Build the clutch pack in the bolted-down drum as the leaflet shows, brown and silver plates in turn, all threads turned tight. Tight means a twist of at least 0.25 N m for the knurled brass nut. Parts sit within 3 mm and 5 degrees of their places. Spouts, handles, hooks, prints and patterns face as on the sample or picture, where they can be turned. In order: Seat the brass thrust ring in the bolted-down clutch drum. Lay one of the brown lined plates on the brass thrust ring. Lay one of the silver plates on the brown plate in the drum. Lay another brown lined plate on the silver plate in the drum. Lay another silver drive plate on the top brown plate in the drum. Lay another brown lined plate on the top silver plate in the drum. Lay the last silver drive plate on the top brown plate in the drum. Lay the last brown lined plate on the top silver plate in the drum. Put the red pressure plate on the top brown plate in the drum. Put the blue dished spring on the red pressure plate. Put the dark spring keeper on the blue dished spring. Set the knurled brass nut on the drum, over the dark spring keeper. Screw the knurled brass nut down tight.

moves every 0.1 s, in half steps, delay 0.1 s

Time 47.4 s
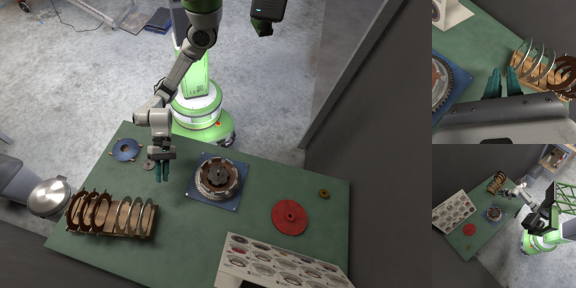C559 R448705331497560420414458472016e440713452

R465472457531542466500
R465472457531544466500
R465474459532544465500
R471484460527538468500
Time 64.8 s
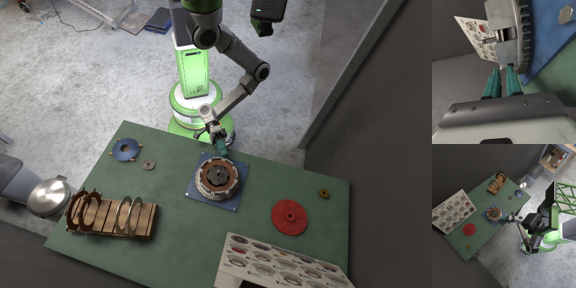C559 R510726371535512407496599511016e552698475

R440464490508490525500e451550492
R420462460514486538500e408582470
R411466442518484545500e374598449
R409470434518484547500e350596437
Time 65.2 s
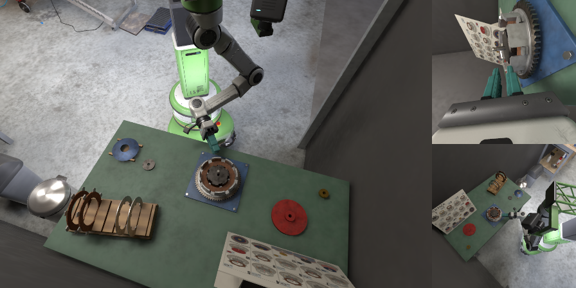C559 R499720370538523410479596516016e543707473

R409472434518484545500e336580424
R414472437515484544500e343556416
R420476444514486540500e351536422
R425478449513488536500e343520440
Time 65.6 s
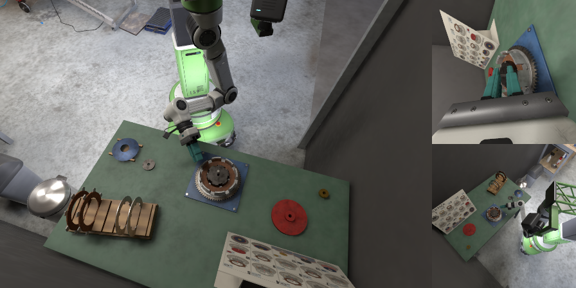C559 R481713356537546419447582522016e510724458

R428478452513488536500
R428478450513488536500
R427476448513486536500
R420474444514486538500e332444445
